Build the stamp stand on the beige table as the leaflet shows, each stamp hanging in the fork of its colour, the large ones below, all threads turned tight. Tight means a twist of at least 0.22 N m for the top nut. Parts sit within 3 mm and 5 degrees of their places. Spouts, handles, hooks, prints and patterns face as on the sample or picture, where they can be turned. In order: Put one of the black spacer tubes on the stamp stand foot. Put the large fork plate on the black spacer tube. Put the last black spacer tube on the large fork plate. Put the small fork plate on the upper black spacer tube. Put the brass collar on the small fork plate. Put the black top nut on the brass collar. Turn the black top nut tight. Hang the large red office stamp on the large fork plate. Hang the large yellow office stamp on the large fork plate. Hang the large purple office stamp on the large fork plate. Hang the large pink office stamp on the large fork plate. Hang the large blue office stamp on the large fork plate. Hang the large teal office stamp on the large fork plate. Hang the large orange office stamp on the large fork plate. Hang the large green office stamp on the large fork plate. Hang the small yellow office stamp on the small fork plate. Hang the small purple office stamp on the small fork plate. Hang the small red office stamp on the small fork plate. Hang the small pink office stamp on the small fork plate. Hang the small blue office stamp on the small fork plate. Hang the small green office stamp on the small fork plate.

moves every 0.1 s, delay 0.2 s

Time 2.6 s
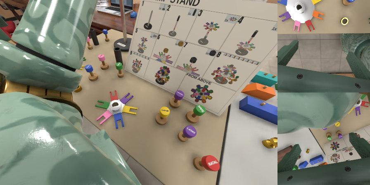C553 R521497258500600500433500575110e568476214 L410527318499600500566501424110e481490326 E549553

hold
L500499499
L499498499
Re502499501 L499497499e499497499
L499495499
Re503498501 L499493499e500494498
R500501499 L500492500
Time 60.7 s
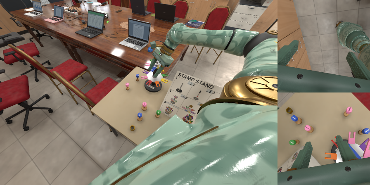C553 R518600356459590484454495589055e599541323 L379530178499600500581501559110e403500242 E463553

R478532456502480497500
R479533456501481497500
R479533455501481497500
R478533455500480497500
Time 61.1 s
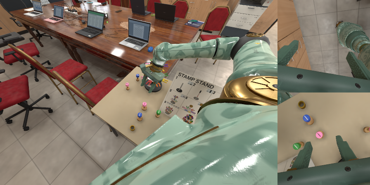C553 R508614337470593478431495572055e592545328 L380530178499600500581501559110e403499242 E463553

R478533456500480498500
R478532456500481498500
R480533458499483498500
R482536463499486499500
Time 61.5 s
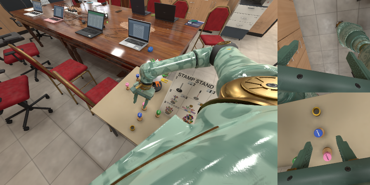C553 R499629318482594471413498549055e579555334 L380530178499600500581501559110e403499242 E463553

R486532472500491500500
R491524482500496500500
R496514491
hold
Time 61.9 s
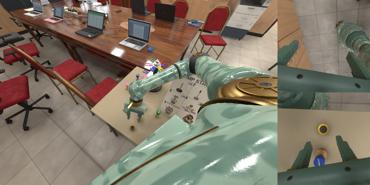C553 R491643302490594467404500529055e564566335 L380530178499600500581501559110e403499242 E463553

hold
hold
R500500500
hold
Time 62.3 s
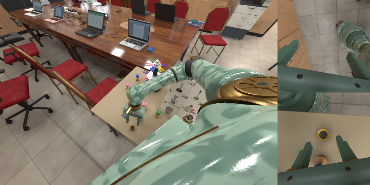C553 R490647300490594467404500529055e561569334 L380530178499600500581501559110e403499242 E463553

R500500500
R500500500
hold
R500500500
hold
R500501500
R500507497
R500514494
R499522491
R498526491
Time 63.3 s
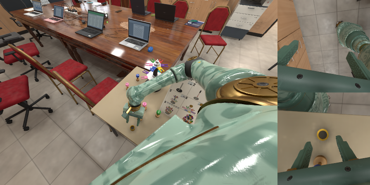C553 R490649300490594467404500529055e561570334 L380530178499600500581501559110e403499242 E463553

R499521493
R500512495
R500505498
hold
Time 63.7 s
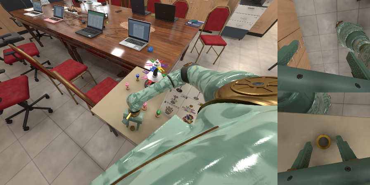C553 R489658296490594467404500529055e559576331 L380530178499600500581501559110e403499242 E463553

R500501499500500500466
hold
hold
hold
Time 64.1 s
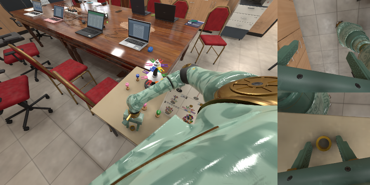C553 R489659296490594467404500529047e558576331 L380530178499600500581501559110e403499242 E463553

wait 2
R501497499
R501490500
R500478502
R502467505
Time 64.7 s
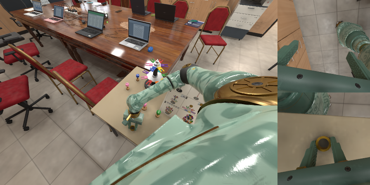C553 R489659296490594467404500529030e558576331 L380530178499600500581501559110e403499242 E463553

R507461514
R512460525
R516461535
R519462540500501500500
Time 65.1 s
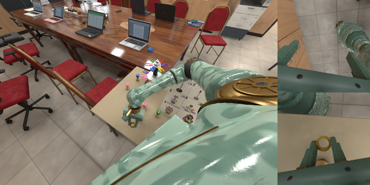C553 R491647299490594468404500529030e562569334 L380530178499600500581501559110e403499242 E463553

R521464543500504500500
R521466544500507500500
R521469546500512500500
R521471548500517499500
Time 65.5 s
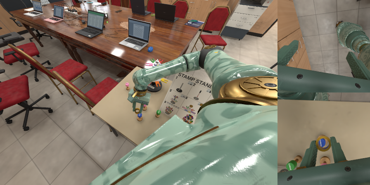C553 R498631315489594468405499531030e574557335 L380530178500600500581501559110e403499242 E463553

R521472548500519499500
R521472548500519500500
R521472548500519500500
R522472548500519500500
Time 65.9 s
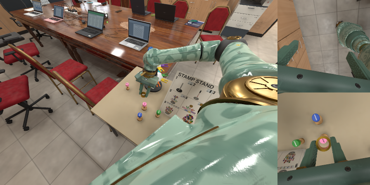C553 R507618335483594471414500552030e585548332 L380530178499600500581501559110e403499242 E463553

R521471548500519500500
R521471548500519500500
R522471548501519500500
R522474548501518499500
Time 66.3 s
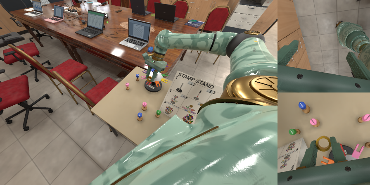C553 R516606356475594476432500573030e591543329 L380530178499600500581501559110e403499242 E463553

R522478548500515499500
R520483545500512500500
R516490534
R510496522501502499500e490497505
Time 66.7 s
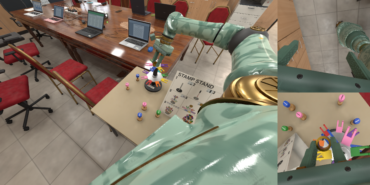C553 R526594376470594483453501588030e590540330 L380530178499600500581501559110e403499242 E463553

R505499510e495496502
R501500503
hold
hold
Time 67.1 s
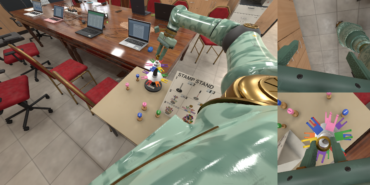C553 R531592387469594486459500591030e586539333 L380530178499600500581501559110e403500242 E463553

R499502500
R499505500500500501500
R498509500
R498512500500500501500
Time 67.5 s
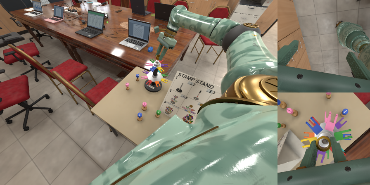C553 R530592387469594486458500591030e585539333 L380530178499600500581501559110e403500242 E463553

R498512500
R499510500
R500507500
R501504500
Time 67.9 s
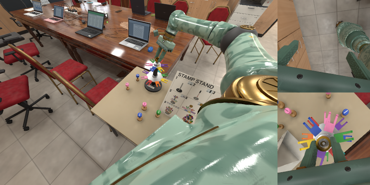C553 R529597387468594485458500591030e585541333 L380530178499600500581501559110e403500242 E463553

hold
hold
hold
hold
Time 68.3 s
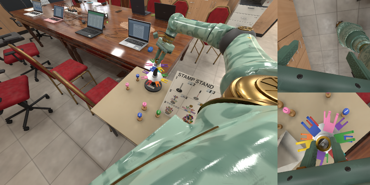C553 R529599387468594486458500591030e584542333 L380530178499600500581501559110e403500242 E463553

hold
R500499499
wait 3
R500500500
R500501500
R500503500
R500504499
R500504499
R500503500
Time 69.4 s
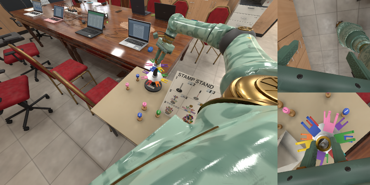C553 R529600388468594486458500591030e584542333 L380530178499600500581501559110e403500242 E463553

hold
hold
hold
R500500500501500500514
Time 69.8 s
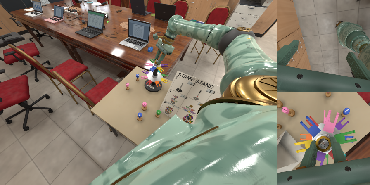C553 R529601388468594485458500591030e584542333 L380530178499600500581501559110e403500243 E463553

hold
hold
hold
R501497500
R503493500
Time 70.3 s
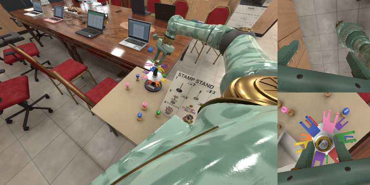C553 R529601388468594486458499591044e585542333 L380530178499600500581501559110e403500242 E463553

R506487501
R509480502
R517479500500501499506
R528486495500502498500
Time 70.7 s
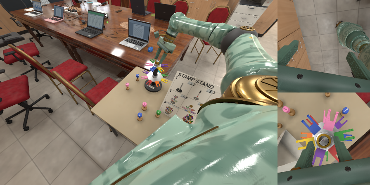C553 R531598388468594486458499591044e585541333 L380530178499600500581501559110e403500242 E463553

R541500490502504493512
R551516486505508485500
R553529484506511481500
R551537485506511480500
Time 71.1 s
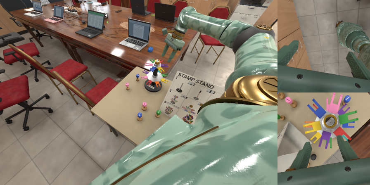C553 R545595386474596490463500593058e592539328 L380530178499600500581501559110e403500242 E463553

R544543487505508485500
R536548488503504491500
R532553489
R529554490
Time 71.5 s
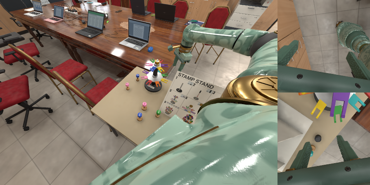C553 R565611380498600500476500597058e603539320 L380530178500600500581501559110e403500242 E463553

R529554490500500500500
R527551490
R523544492
R516531494
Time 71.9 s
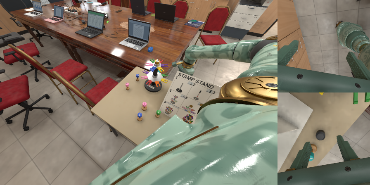C553 R578635375500600500477500597058e604542318 L380530178499600500581501559110e403499242 E463553

R510517496
R504507498
hold
hold
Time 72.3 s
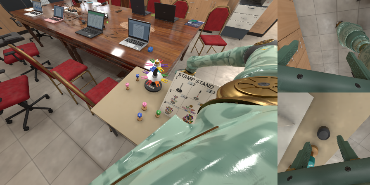C553 R584647373500600500477500597058e602546319 L380530178499600500581501559110e403499242 E463553

hold
hold
hold
R499499500
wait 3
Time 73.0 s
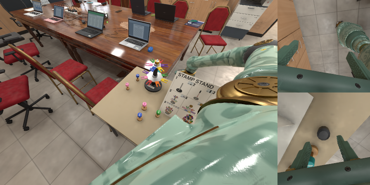C553 R583647373500600500477500597058e602546320 L380530178499600500581501559110e403500242 E463553

R500507500
R500516500
R499525500
R499529500e485514510
R500523499
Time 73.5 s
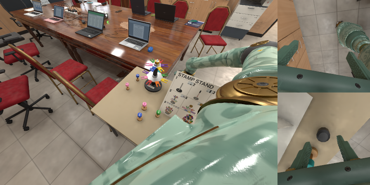C553 R583650373500600500477500597058e601547321 L380530178499600500581501559110e403500243 E463553

R500512500
R500505499
hold
hold
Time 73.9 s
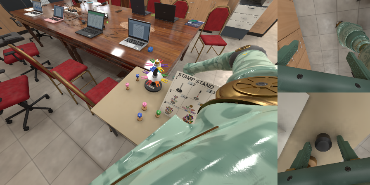C553 R583659373500600500477500597058e596552324 L380530178499600500581501559110e403499242 E463553

R500500500500500500466
hold
hold
hold
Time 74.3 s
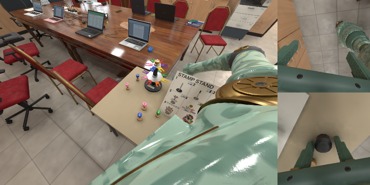C553 R583660373500600500477500597035e596553324 L380530178499600500581501559110e403500242 E463553

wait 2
R500496499
R500490499
R500478500
R497467500
R492458502500498500500
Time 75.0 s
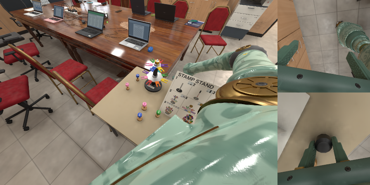C553 R583658373500600500477500597035e597551323 L380530178499600500581501559110e403500242 E463553

R485453503500496500500
R479451505499494500500
R475450506499493500500
R474450507499493500500
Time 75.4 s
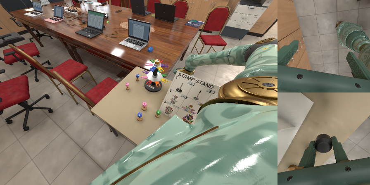C553 R580642374500600501474499597035e603544319 L380530178499600500581501559110e403500242 E463553

R474450507500493500500
R472450507500493500500
R471451507499492500500
R467454508499490500500
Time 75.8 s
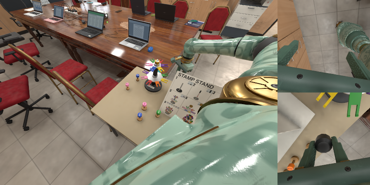C553 R569620377500600500464500593035e605540318 L380530178499600500581501559110e403500242 E463553

R462458510500489500500
R457466511500489500500e475497522
R454473512500489500500e470494524
R453483513500490500500e466495524
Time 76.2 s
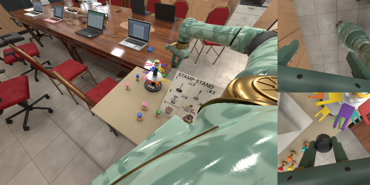C553 R556601380500600500452500587035e600539322 L380530178499600500581501559110e403500242 E463553

R454491512500491500500e465499522
R463497509500494500500e471502516
R476499506500496500500
R489500503
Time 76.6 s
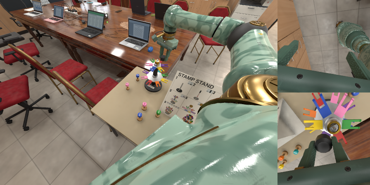C553 R536592385500600500439500579035e586537332 L380530178499600500581501559110e403499242 E463553

hold
hold
hold
hold
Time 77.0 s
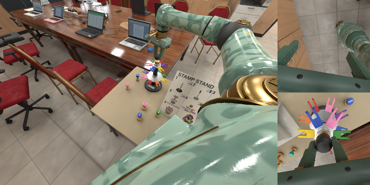C553 R529592387500600500436500577035e580538335 L380530178499600500581501559110e403499242 E463553

hold
hold
R501500499
hold
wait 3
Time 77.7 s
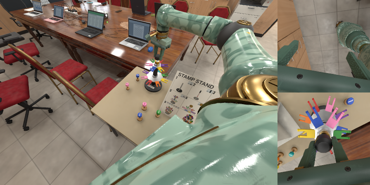C553 R530593387500600500436500577035e581538335 L380530178499600500581501559110e403499242 E463553

R501500501
R502501501
R502502501
R501503501
R500505501
R500505500
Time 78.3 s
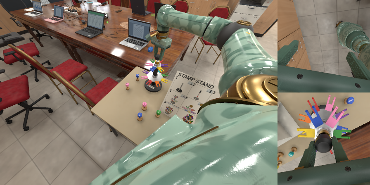C553 R530593388500600500436500577035e581538335 L380530178499600500581501559110e403499242 E463553

R501504499
hold
R500501499
hold
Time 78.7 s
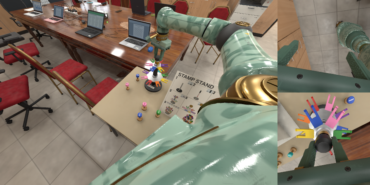C553 R530595388500600500436500577035e581539335 L380530178499600500581501559110e403499242 E463553

hold
R501500500500478500514
R501500500500456500500
R501500500500448500500
R501499500500447500500
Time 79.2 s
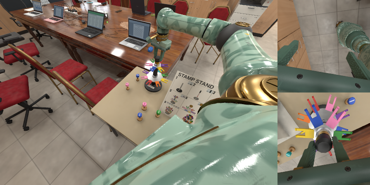C553 R530596388500600500428500569049e581539335 L380530178499600500581501559110e403499242 E463553

R501499500500447500500
R500500500500447500500
R500500500500447499500
R500499499500447499500
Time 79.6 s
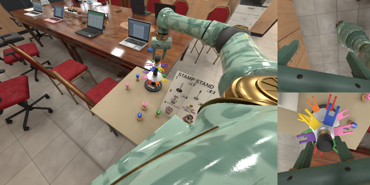C553 R531596388500600500400500499049e581541335 L380530178499600500581501559110e403499242 E463553

R500499499500447500500
R500500500500447500500
R500500500500447500500
R500499500500447499500
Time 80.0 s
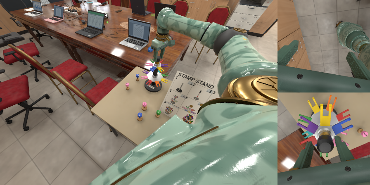C553 R531596388500600500430500429049e581543335 L380530178499600500581501559110e403499242 E463553

R501499499500447499500
R500499499500448500500e500501500
R500500500500448500500
R500499500500447500500
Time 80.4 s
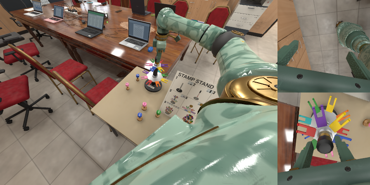C553 R531596388500600500501500400049e580545335 L380530178499600500581501559110e403499242 E463553

R501500500500447500500
R500500500500447500500
R500500499500447499500
R500500499500447499500
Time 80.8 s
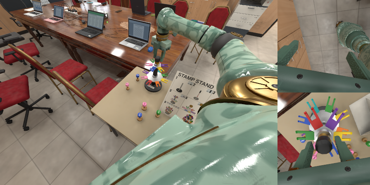C553 R531596388500600500570500429049e580547335 L380530178499600500581501559110e403499242 E463553

R500499500500447500500
R501499500500447500500
R501499500500447500500
R500500500500447500500
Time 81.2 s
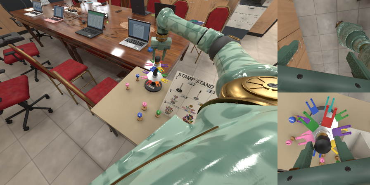C553 R531596388500600500600500499049e579549335 L380530178499600500581501559110e403499242 E463553

R500500500500447500500
R500500499500454500482
R500499499500490500500
R502500500500529499500
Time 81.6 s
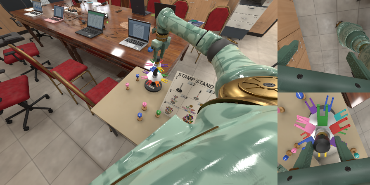C553 R531596388500600500572500569049e579552334 L380530178499600500581501559110e403499242 E463553

R502499502500549500500
R502499502501554500494
R502499501501556500500
R503499502501555500500
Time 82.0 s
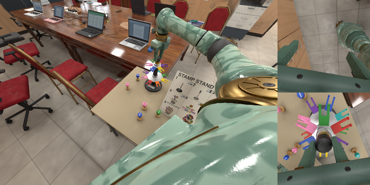C553 R530596388500600499584501554035e579551335 L380530178500600500581501559110e403499243 E463553

R503499502501555500500
R503499502501554500500
R503500502501554500500
R503500502501555500500
